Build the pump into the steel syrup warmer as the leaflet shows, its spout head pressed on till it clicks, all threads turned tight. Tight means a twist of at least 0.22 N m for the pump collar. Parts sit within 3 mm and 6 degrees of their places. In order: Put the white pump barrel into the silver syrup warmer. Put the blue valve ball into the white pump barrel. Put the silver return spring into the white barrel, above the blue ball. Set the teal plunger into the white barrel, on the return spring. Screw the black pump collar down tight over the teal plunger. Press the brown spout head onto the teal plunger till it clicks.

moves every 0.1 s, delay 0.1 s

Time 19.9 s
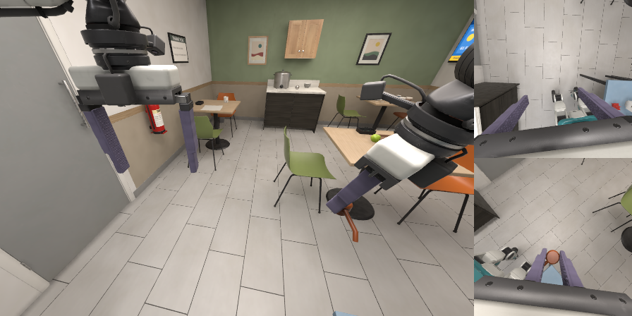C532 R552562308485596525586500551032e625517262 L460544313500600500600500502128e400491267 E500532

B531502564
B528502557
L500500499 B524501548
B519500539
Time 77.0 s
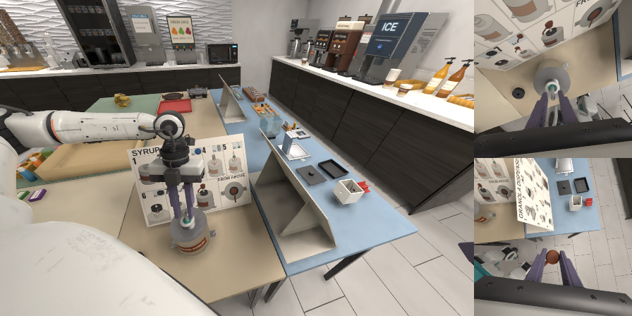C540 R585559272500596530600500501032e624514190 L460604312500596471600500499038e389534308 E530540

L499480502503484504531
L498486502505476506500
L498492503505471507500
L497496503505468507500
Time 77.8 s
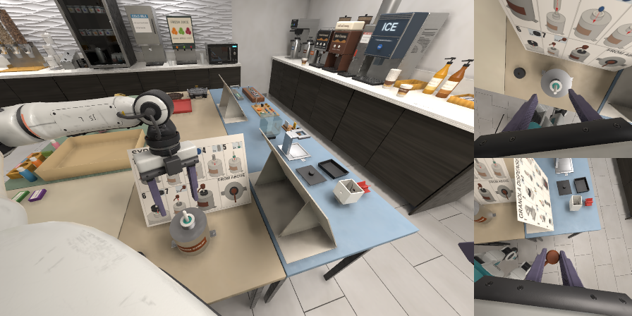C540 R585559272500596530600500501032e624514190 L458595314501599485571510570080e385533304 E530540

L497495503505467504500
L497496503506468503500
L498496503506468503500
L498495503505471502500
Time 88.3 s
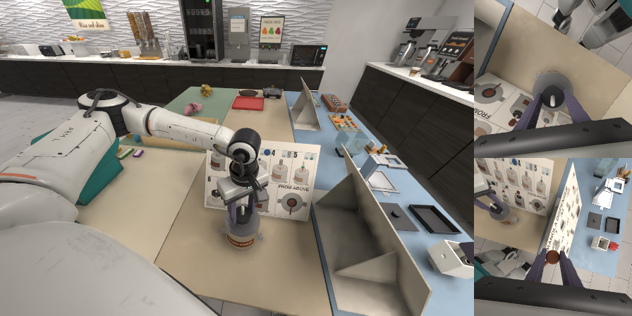C540 R585559272500596530600500501032e624514190 L503613317500600500405500468055e429534330 E530540

L500501499501556499500
L500501499500555499500
L500501499500555499500e498498500
L500501499500555499500
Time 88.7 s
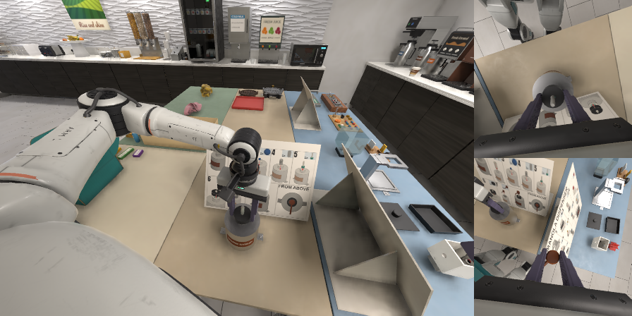C540 R585559272500596530600500501032e624514190 L503614317500600500413500549055e430535330 E530540

L500501499500555499500
L499501499500555500500
L499501500500555500500e499498499
L499501500500555500500
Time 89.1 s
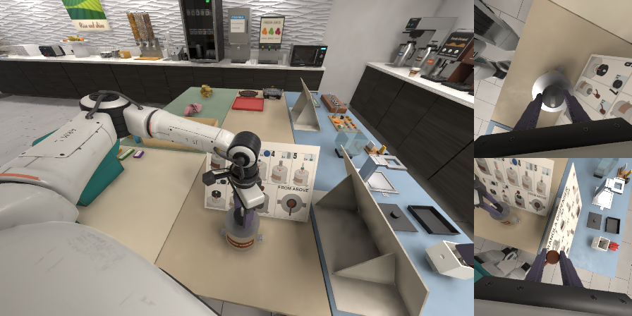C540 R585559272500595530600500501032e624514190 L503614317501600500478500598055e430534330 E530540

L499501500500555500500
L499501500500555500500e501498500
L499501500500555500500
L499501500500555500500
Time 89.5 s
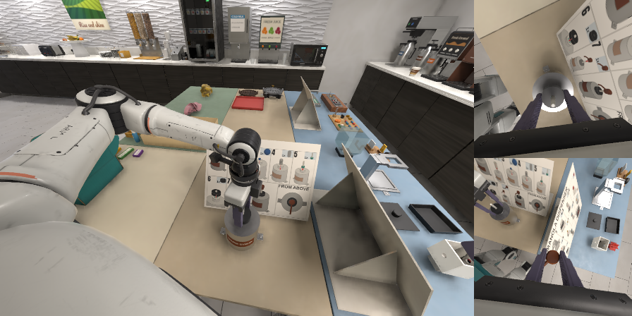C540 R585559272500595530600500501032e624514190 L503614317501600500557500582055e430534330 E530540

L499501500501555500500
L499502500501555500500e500497500
L500502501501555500500
L500502501501555500500
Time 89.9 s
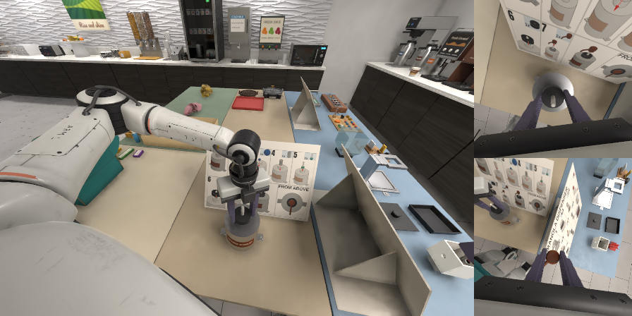C540 R585559272500595530600500501032e624514190 L503615317500600500599500513055e430533330 E530540

L500502501501555500500
L500502501501555500500
L500502501500555500500e501497500
L500502501500555500500
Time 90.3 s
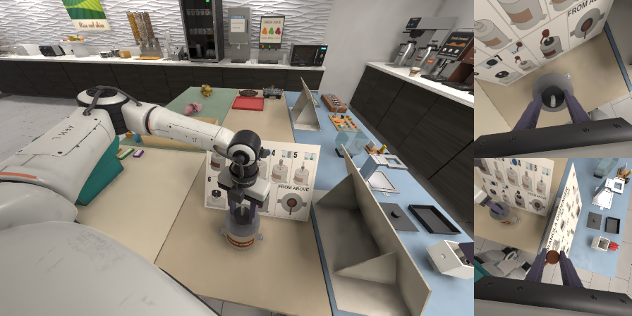C540 R585559272500595530600500501032e624514190 L503615317500600500576500435055e430533330 E530540

L500502501501555499500
L500502500501551499500
L500502500500532500500
hold
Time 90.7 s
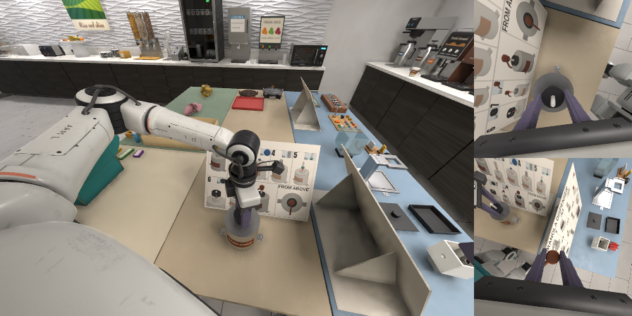C540 R585559272500595530600500501032e624514190 L503615317501600500518500402055e430533330 E530540

hold
L501502500500500500500
L501502500500500500515
hold
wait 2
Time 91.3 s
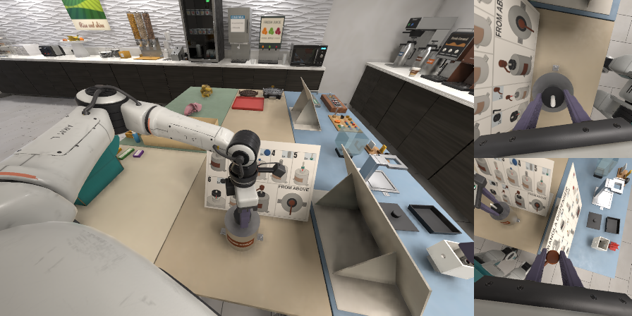C540 R585559272500595530600500501032e624514190 L503615317500600500516500401070e430533330 E530540

L500499500500496500500
L500499500500478500500
L500500501500459500500e499498500
L500500501500450500500
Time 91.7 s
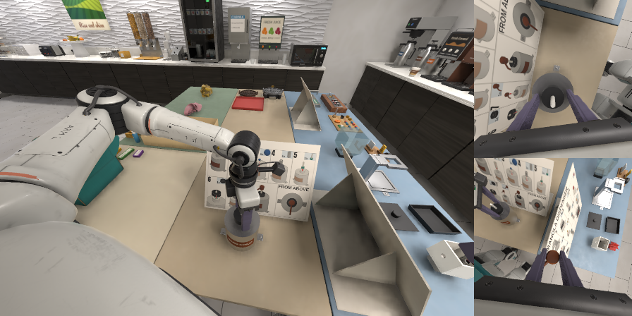C540 R585559272500595530600500501032e624514190 L503615317500600500538500407070e430533330 E530540

L500499500500448500500
L500500499500448500500
L500500500500448500500e501499500
L500500500499449500500
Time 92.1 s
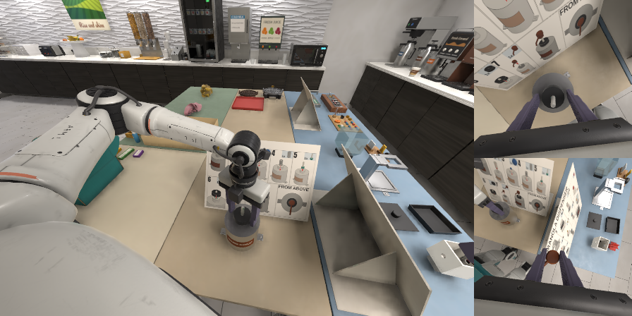C540 R585559272500596530600500501032e624514190 L503615317500600500592500461070e430533330 E530540

L500500500499449500500
L500500500500448500500
L500500500500448500500e500499500
L500500500500448500500
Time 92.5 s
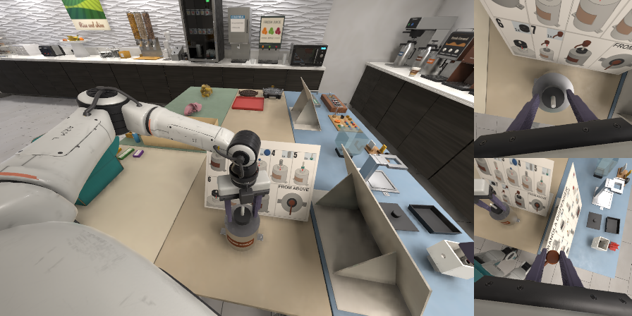C540 R585559272500596530600500501032e624514190 L503615317500600500593500537070e430534330 E530540

L500500500500448500500
L500500500500449500500
L500500500500449500500
L500500500500448500500e499499500
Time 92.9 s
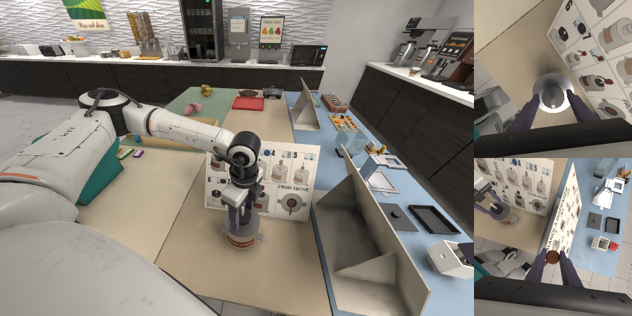C540 R585560272500596530600500501032e624515190 L503615317500600500539500592070e430535330 E530540

L500500500500448499500
L501500500500449499500
L500500500500449500500
L500500500499448500500e500499500
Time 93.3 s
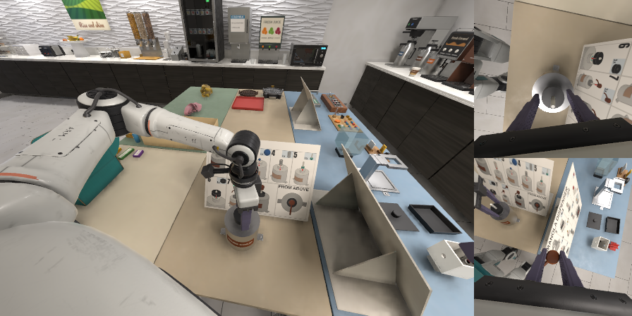C540 R585559272500596530600500501032e624514190 L503615317501600500463500593070e430535330 E530540

L500500500499448500500
L500500500500448500500
L500500500500448500500
L500500500500449500500
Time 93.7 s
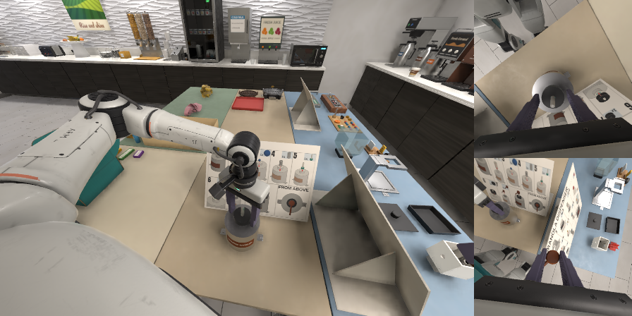C540 R585560272500595530600500501032e624515190 L503616317501600500408501539070e429536330 E530540

Re500501500 L500500500500449500500e501499500
L500500500500448500500
L500499500499448500500
L499500500499449500500
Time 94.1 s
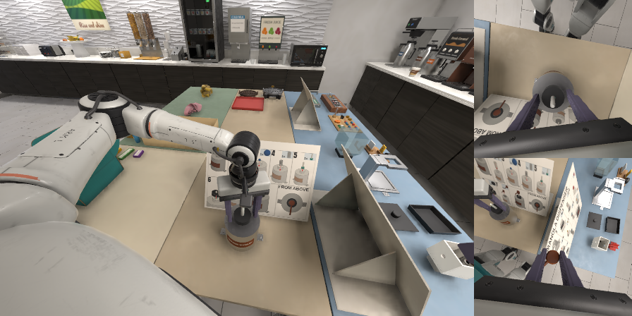C540 R585560272500596530600500501032e624515190 L503615317501600500407501463070e429536330 E530540

L500500500500452501500e501500501
L500500500500470501500
L500500500500490500500
hold
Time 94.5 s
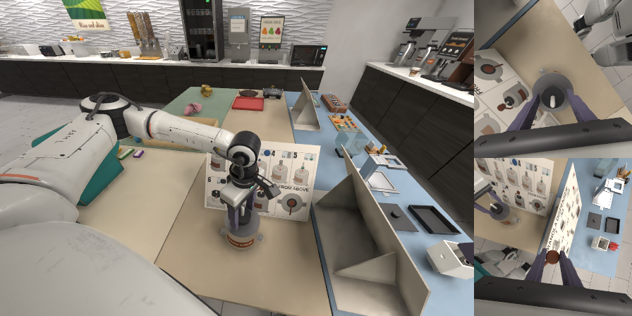C540 R585560272500595530600500501032e624515190 L503615317500600500441500419070e429537330 E530540

L500500500500500500460
L500500500500500500460
L500500500500500500460
L500500500500500500460
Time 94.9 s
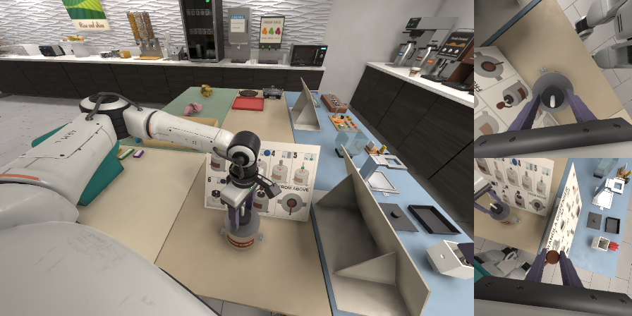C540 R585560272500596530600500501032e624515190 L503615317501600500441501419055e429537330 E530540

L500500500500504500490
L500500500500523500490
L500500500500544500490
Re500501500 L500500500500553500500e501496500
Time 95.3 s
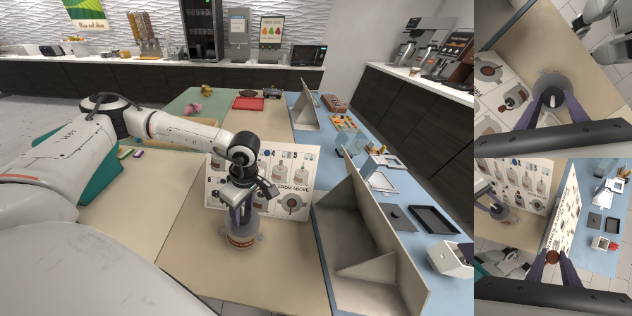C540 R585560272500596530600500501032e624515190 L503615317500600500424500436055e429537330 E530540

L500500500500555500500
L500500500500555500500
L500500500500555500500
L500501500501555500500e501498500
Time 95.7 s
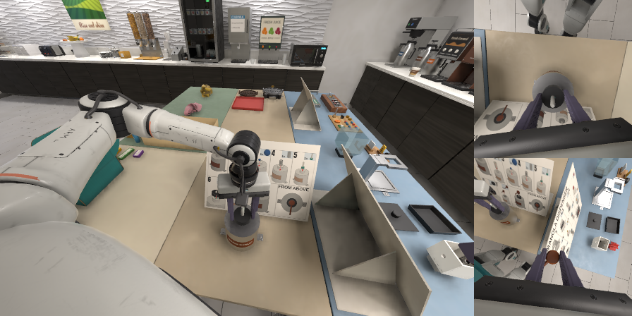C540 R585559272500596530600500501032e624515190 L503615317500600500401500513055e430536330 E530540

L500501500501555500500
L500501500500555500500
L500501500500555500500
L500501500500555500500e501497500
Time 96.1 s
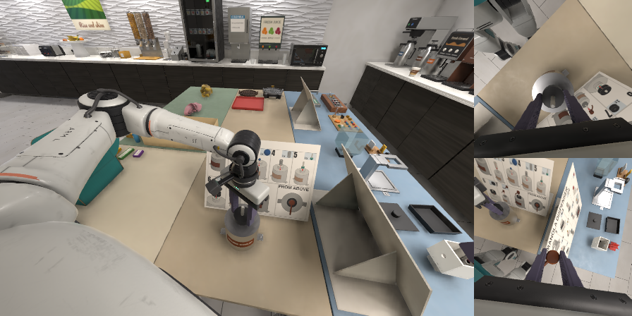C540 R585559272500595530600500501032e624514190 L503615317500600500443500582055e430535330 E530540

L500501500500555500500
L500501500501555500500
L500501500501555500500
L500501500501555500500e501498500
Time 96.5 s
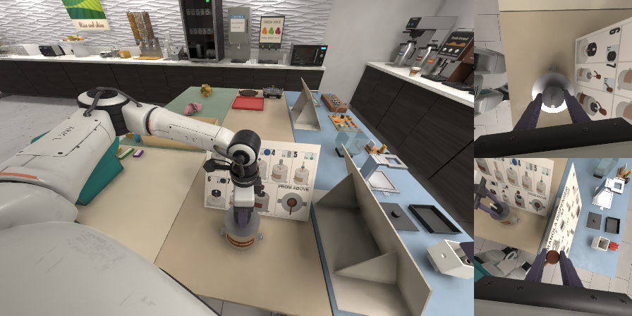C540 R585559272500596530600500501032e624514190 L503615317500600500522500598055e430534330 E530540

L500501500501555499500
L500501500501555499500
L500501500501555499500e499498500
L500501500501555499500
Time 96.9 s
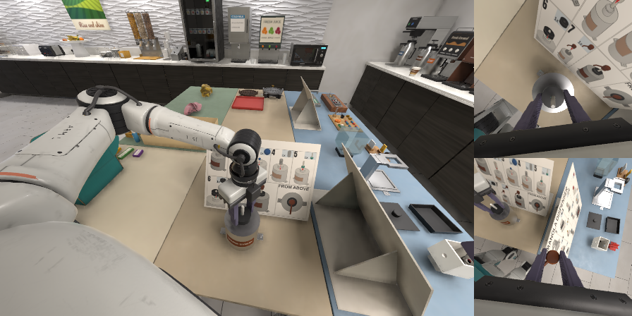C540 R585558272500595530600500501032e624514190 L503614317500600500587500549055e430533330 E530540

L500501500500555499500
L500501500500555499500e500498499
Re500500500 L500501500500555499500
L500501500500555499500
